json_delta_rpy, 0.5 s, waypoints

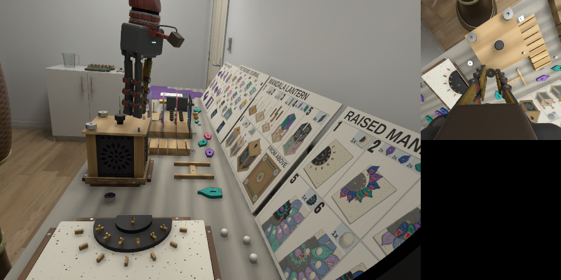R 574 87 200, -10 1 -100, 13 99 0, 22. Base. Camera 868 -489 359, -18 92 -34, 97 22 9

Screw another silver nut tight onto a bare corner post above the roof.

{"arm": {"position": {"x": 5.9, "y": 0.4, "z": -24.2}, "grip": 0.09}, "base": {"forward": 0.1, "left": -0.1, "turn_left": 0.0}}
